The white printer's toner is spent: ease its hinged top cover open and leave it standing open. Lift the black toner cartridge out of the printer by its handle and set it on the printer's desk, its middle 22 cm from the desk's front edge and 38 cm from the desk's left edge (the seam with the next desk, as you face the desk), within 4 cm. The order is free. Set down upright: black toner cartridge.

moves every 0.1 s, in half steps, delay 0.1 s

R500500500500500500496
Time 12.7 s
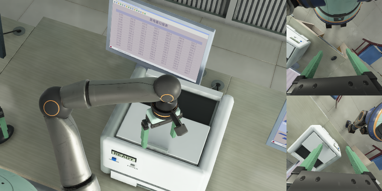C554 R529788423500600500409500457080e460748423 L415778411500600500410500457080e364740365

R501510508500494500500
R503526522500484500487
R506544541500470500500
R509560556500458500491
R510572564500452500500
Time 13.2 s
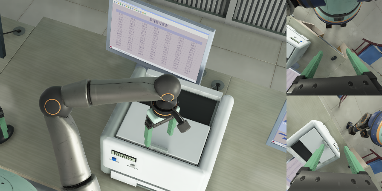C554 R529795429499600500418500443062e460749424 L415778411500600500410500457080e364740365

R511576567500450500490e505512517
R511578567501448498500
R509576566501448498492
R508580560501454498500
R508582547501466498500
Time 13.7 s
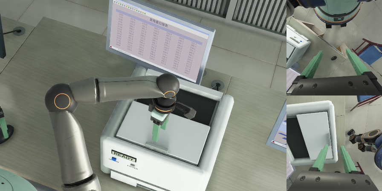C554 R532816448500600499454499411041e463754430 L415778411500600500410500457080e364740365

R506574528503478500500
R503556512
R500534503e503506505
R499514502e501500498
hold
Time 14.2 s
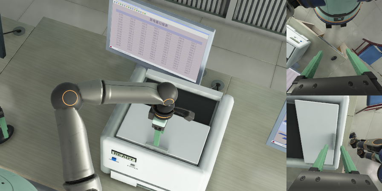C554 R533832453500600500466500406041e465759435 L415778411500600500410500457080e364740365

hold
R500504500500500500493
R499526502
R499550504500500500489
R501558506
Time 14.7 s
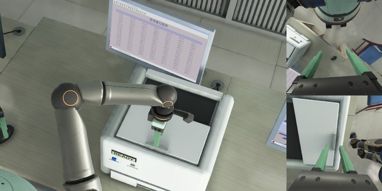C554 R532836453500600500466500406030e465759435 L415778411500600500410500457080e364740365

R499558504
R500546503
R499532502
R500518500
hold
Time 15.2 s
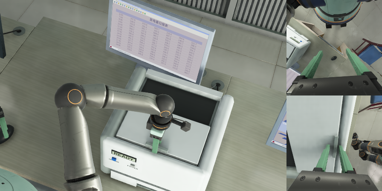C554 R532848454500600500466500406030e467765439 L415778411500600500410500457080e364740365

hold
R501502498498500499470
hold
hold
hold
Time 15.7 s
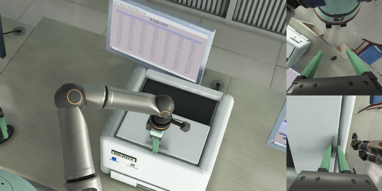C554 R532848454500600500466500406013e467765440 L415778411500600500410500457080e364740365

hold
hold
hold
hold
R502494507496500502500
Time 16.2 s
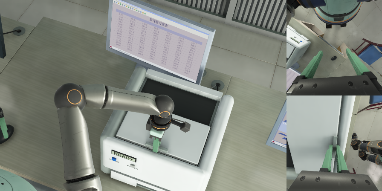C554 R532848453500600499466500406011e467765440 L415778411500600500410500457080e364740365

R502484507489500504500
R503472510481500508500
R504464511477500510500
R504460514474500510500
R505460517474500510500
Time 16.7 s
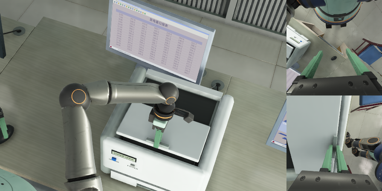C554 R532842454494598484466483407011e470767441 L415778411500600500410500457080e364740365

R506462518474502510500
R505464519477502510540
R505478517485502506540
R502494507494500501540
R500498500500500500536
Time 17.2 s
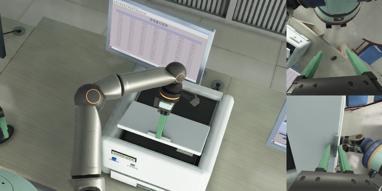C554 R534834458487593464468462413028e479771444 L415778412500600500410500457080e364740365

hold
hold
hold
hold
hold
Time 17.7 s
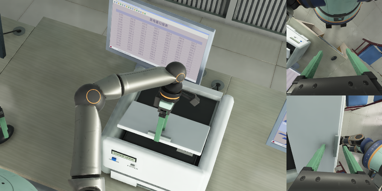C554 R533833458487593465468463413060e479771445 L415778411500600500410500457080e364740365

R500502500508500496500
R502506501518500494500e482476488
R500506503525500491500
R500508503529500490500
R502508504533500488500
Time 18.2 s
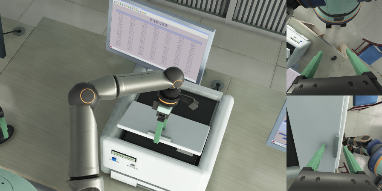C554 R534835458492597479467477409060e475767442 L415778411500600500410500457080e364740365

R502508504534500486500
R502506504533500488500
R502504507533500488500
R502504507533500488500
R502504504533500488500
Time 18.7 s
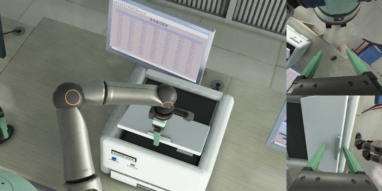C554 R534836459503599510466511407060e466760436 L415778411500600500410500457080e364740365

R502504504533500488500
R501502506533500488500
R502500507534500486500
R502498507533500488500e503466467
R505488509527500488500
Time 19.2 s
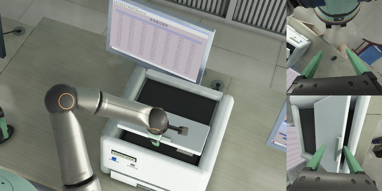C554 R534837461515590541469543415060e463752428 L415778411500600500410500457080e364740365

R509474515523500490500
R510454526
R513436538504500498500
R516430548
R519436551
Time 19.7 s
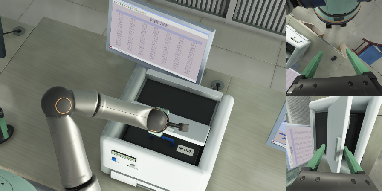C554 R537826466519583552471556422060e462747422 L415778411500600500410500457080e364740365

R521440557
R522448559
R523456564e526506515
R525462568e532508520
R528472571
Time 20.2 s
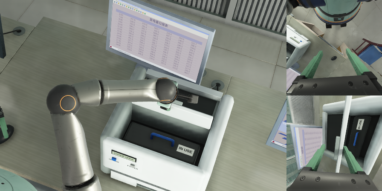C554 R542811482519583552471555422060e465749425 L415778411500600500410500457080e364740365

R527482570
R521490555
R515496540
R512498530
R508498522
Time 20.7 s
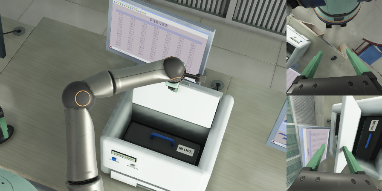C554 R548808497519583552471555422060e473753432 L415778411500600500410500457080e364740365

R497496490
R483492454500498500500
R470496422489498507500
R464512407479498514496
R470542422472498519500
